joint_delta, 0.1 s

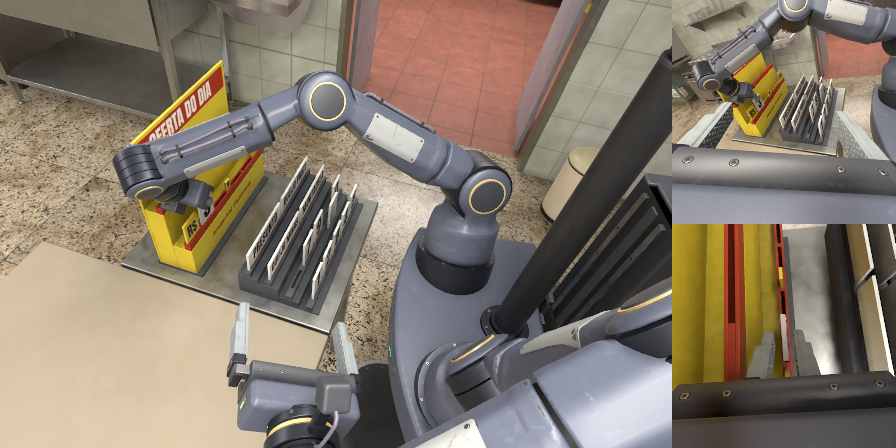R joints -13 67 14 47 -60 101 -49, 601 -157 168, -11 -59 -80, -98 18 1, 20. L joints 40 -2 3 117 55 93 31, 336 211 367, 25 -95 -19, -92 -16 -37, 110. Torso joints 543. Base. Camera 287 468 829, 3 -68 -73, -99 -13 8

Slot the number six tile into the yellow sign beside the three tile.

R498497500498501504498500
